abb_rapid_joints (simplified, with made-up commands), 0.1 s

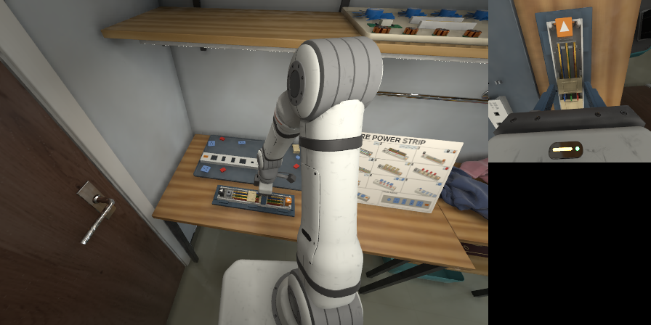R joints -13 26 133 0 22 111, 428 85 56, 0 0 -100, -99 13 0, 57. Torso joints 456. Base. Camera 3 153 726, 67 2 -74, 4 -100 0
MoveAbsJ [-13.1,25.7,132.8,-0.2,21.5,110.5], v10, fine, tool0;
g_MoveTo 56.8;
Set_torso [456.1];
Set_base [0.0,0.0,0.0];

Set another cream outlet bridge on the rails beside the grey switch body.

MoveAbsJ [-12.6,22.9,130.9,-0.2,26.3,106.9], v150, fine, tool0;
